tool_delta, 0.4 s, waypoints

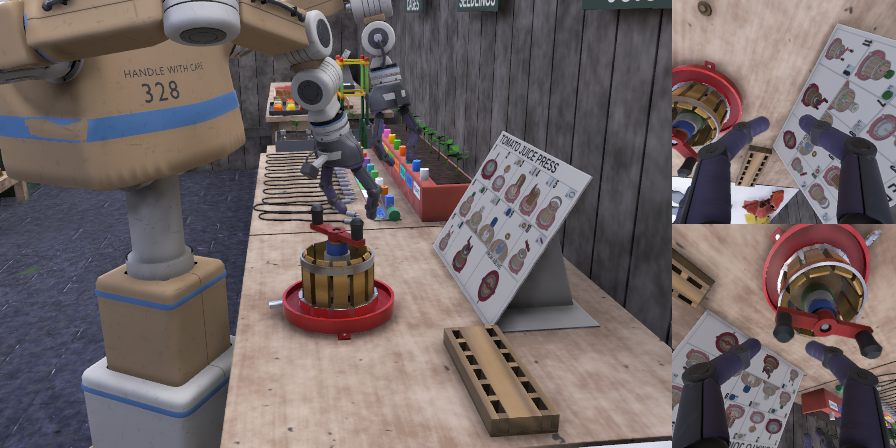R 26 319 1056, 24 94 26, -76 2 65, 46, tips 0 -32 146, 0 30 146. L 124 279 1285, 17 98 -11, 86 -10 50, 30, tips 0 23 146, 0 -23 146. Base. Camera 533, -1 31 95, 100 2 0

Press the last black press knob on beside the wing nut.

R515491452500500500524t500488500i500513500 L500500500500500500499t500500500i500501499 B500500500
